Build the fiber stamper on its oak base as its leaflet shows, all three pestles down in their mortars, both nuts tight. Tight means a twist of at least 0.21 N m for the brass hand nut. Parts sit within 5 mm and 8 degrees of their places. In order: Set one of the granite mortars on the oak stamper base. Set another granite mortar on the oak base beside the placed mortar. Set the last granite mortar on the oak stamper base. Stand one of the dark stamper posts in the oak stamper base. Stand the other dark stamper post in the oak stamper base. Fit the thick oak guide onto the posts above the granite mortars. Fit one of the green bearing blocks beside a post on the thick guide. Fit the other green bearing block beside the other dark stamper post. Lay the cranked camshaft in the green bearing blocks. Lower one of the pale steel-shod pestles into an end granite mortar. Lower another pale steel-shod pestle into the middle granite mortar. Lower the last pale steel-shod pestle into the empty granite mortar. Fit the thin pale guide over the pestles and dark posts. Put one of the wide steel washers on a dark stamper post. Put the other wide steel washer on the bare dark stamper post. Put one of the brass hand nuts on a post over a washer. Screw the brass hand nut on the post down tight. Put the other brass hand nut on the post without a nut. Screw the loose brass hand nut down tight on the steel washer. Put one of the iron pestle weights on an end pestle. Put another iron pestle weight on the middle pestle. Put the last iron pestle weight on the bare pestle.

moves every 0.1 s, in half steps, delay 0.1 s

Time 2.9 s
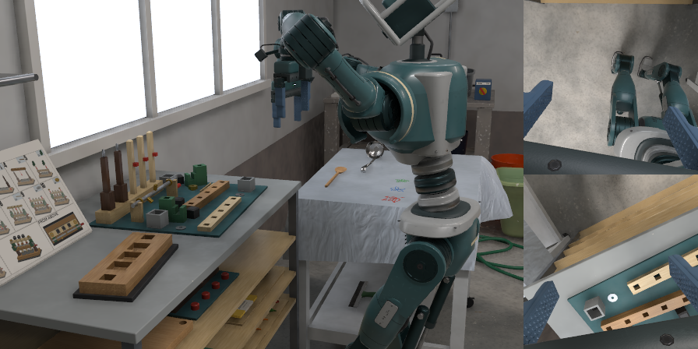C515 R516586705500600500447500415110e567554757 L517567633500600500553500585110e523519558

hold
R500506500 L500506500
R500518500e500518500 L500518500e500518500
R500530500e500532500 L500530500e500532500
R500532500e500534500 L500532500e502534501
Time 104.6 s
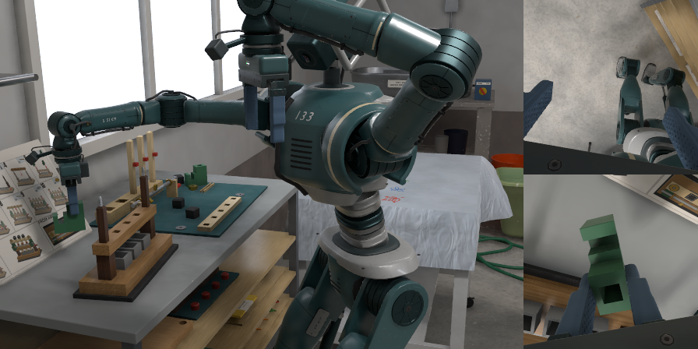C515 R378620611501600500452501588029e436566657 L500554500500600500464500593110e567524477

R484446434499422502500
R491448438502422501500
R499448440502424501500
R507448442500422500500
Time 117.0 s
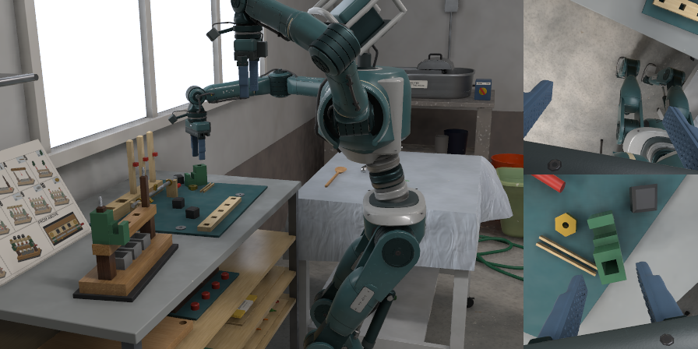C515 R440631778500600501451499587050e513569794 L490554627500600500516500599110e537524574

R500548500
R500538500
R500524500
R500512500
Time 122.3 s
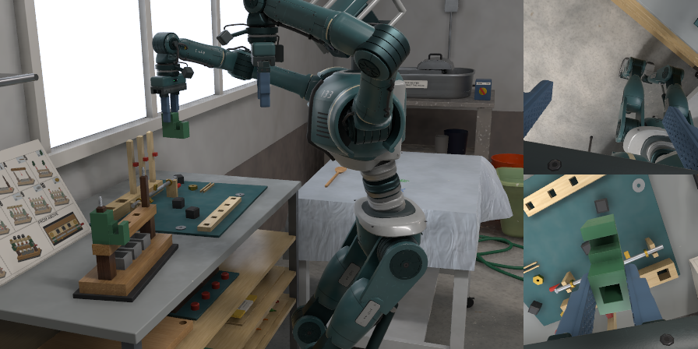C515 R431580689500600501455501410029e481546742 L500554588500600500492500600110e558524548

B502504510
B506509520
B512519537
B516527551
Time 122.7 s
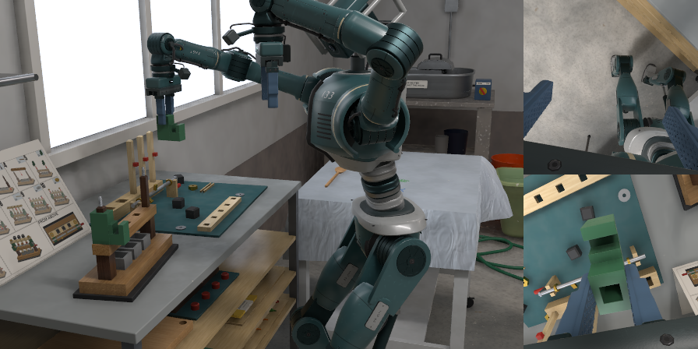C515 R428580677499600500461499408029e473546728 L504553581500600499486501599110e565524541

B518530558
B517530557
B515526550
B511519537
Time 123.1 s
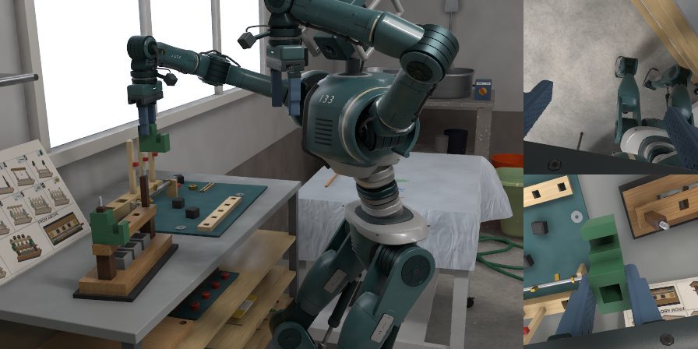C515 R423580638500600501477500403029e459546698 L513554556500600500470500595110e580524529

B506510521
hold
hold
hold
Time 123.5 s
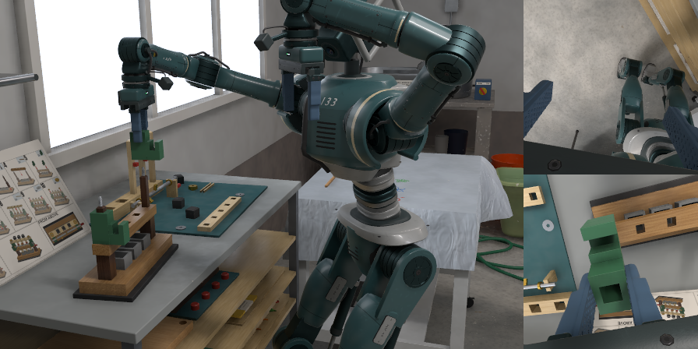C515 R423580626500600501483501402029e456545691 L518554549500600500464500593110e584524527

R501500498
hold
hold
hold
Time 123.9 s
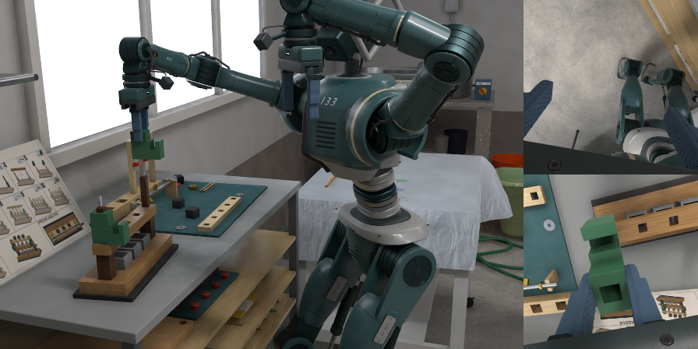C515 R423580627500600500482500402029e456546691 L518554550500600500465500593110e584524527

R502512501
R501522503
R501516503
hold
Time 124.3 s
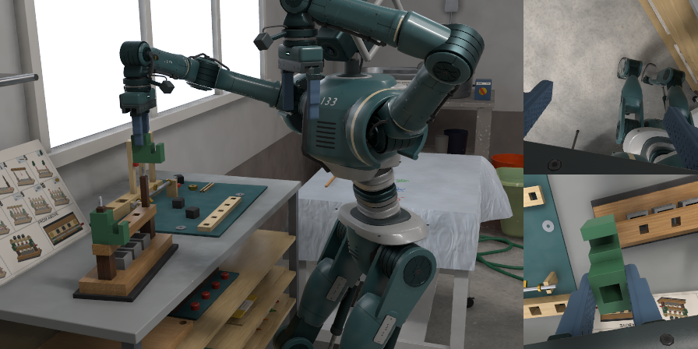C515 R423583627500600500482500402029e456547692 L518554550500600500465500593110e584524527

hold
hold
hold
R499500502
R499498502
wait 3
R502518501
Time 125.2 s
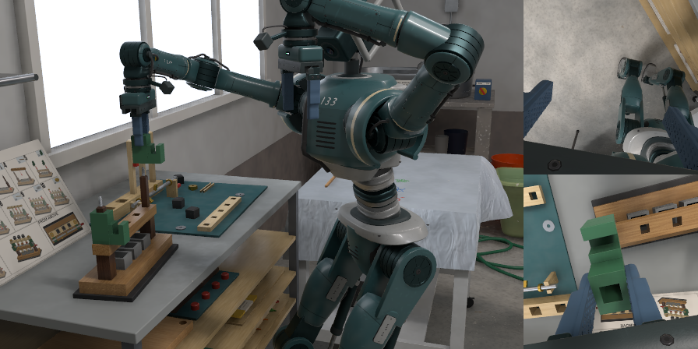C515 R423583627500600500482500402029e456547693 L518554550500600500465500593110e584524527

R502534501499500502500
R500540500
R500538500
R500530500
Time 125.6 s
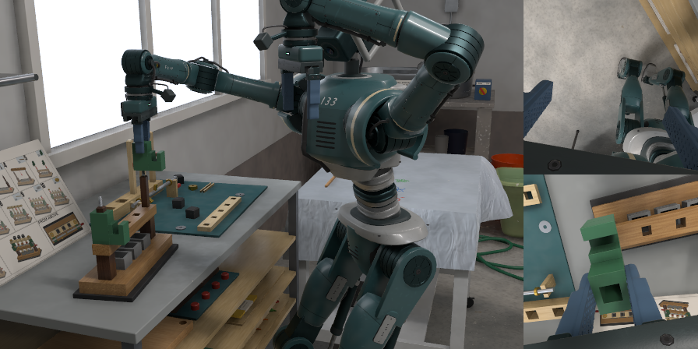C515 R423590627499600500482500402029e455551695 L518554550500600500465500593110e584524527

R500522500
hold
hold
hold
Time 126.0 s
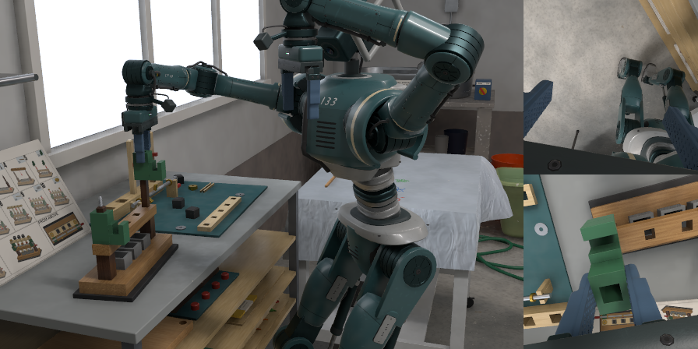C515 R423594627499600500482500402029e454552695 L518554550500600500465500593110e584524527

R500520500
R500540500
R500550500
R500548500
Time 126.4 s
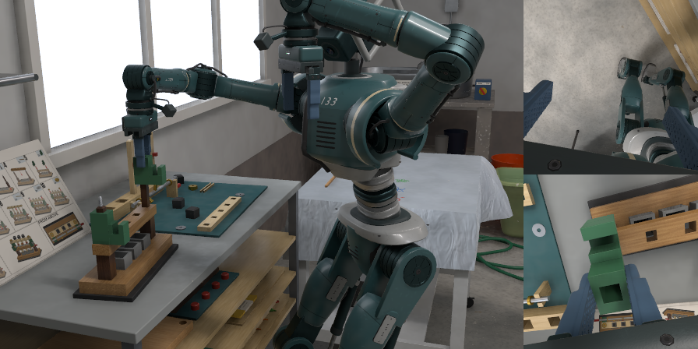C515 R423598627499600500482500402029e454554696 L518554550500600500465500593110e584524527

R500550500
R500548500
R500540500
R500528500
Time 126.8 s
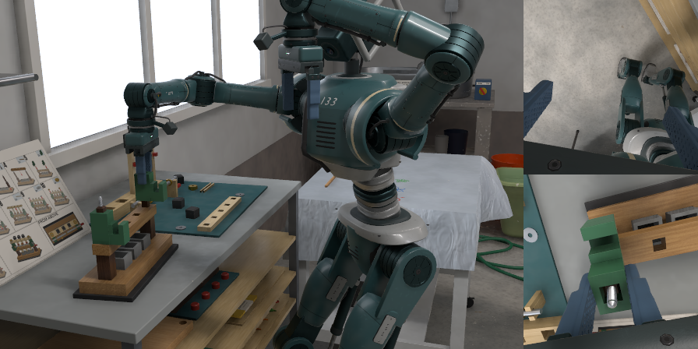C515 R423610627499600500482500402029e453560697 L518554550500600500465500593110e584524527

R500514500
hold
hold
hold
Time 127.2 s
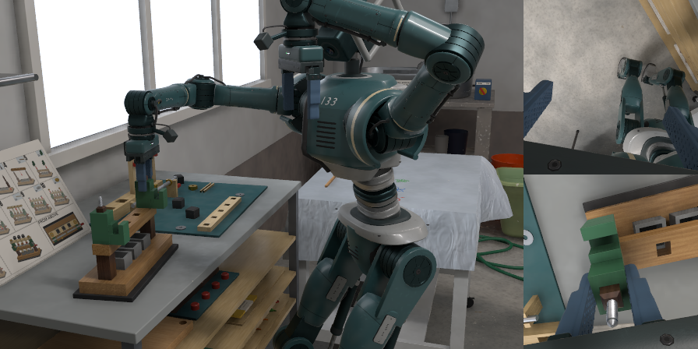C515 R423612627499600500482500402029e453561697 L518554550500600500465500593110e584524527

R500504500500500500514
R500504500500500500512
hold
hold
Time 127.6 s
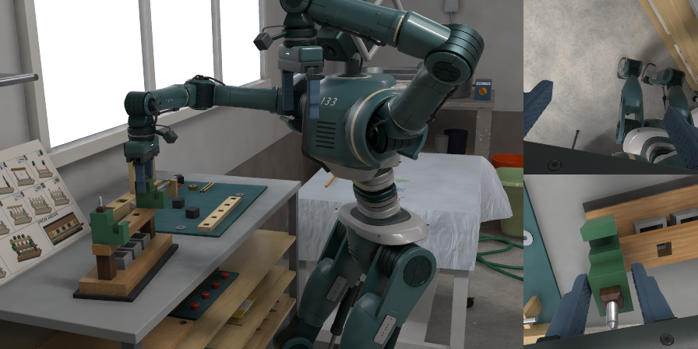C515 R423613627499600500482500402041e453561697 L518554550500600500465500593110e584524527

R500484500
R500458500
R500430500
R502410501
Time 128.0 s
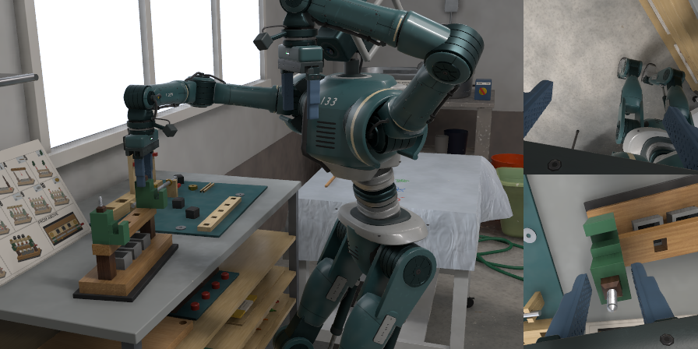C515 R423607627499600500482500402041e453559697 L517554550500600500465500593110e584524527

R499416518500510500491
R495444550500526500500
R492478578500540500500
R491508594501548498500e509500581
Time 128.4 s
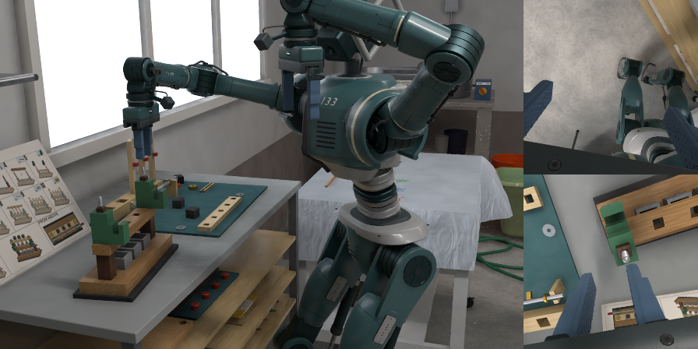C515 R422592634498600500470499405032e454552700 L518554549500600500465500593110e584524527

R489526597501552498500
R490532595500552500500
R490536595500550500500
R491534598500550500500
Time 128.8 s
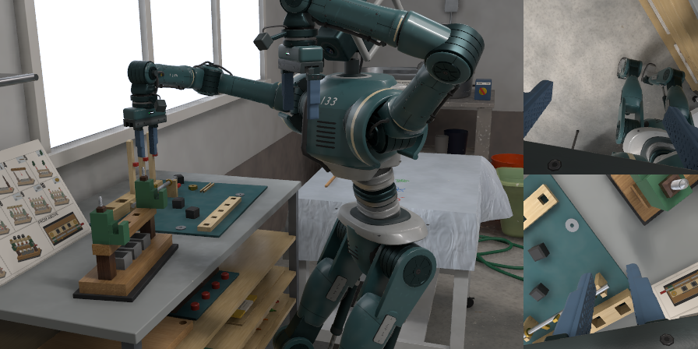C515 R420597655499600500436499423032e457554718 L518554550500600500465500593110e584524527

R492532596500550500500
R490534595500550500500
R490534595501550498500
R492534596501550498500
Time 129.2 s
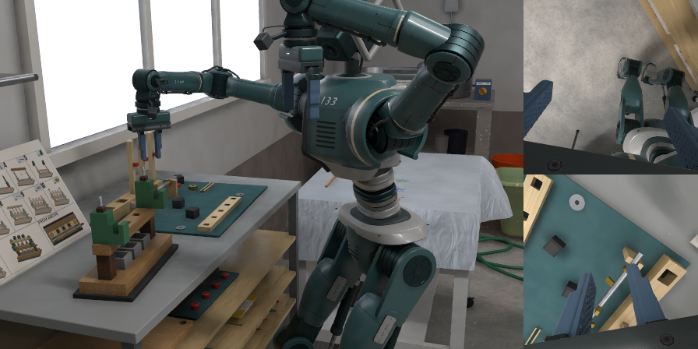C515 R418604676499600500412499452032e463559734 L518554550500600500465500593110e584524527

R490532595500550500500
R490534595500550500500
R490534595500550500500
R492534596500550500500e540510543
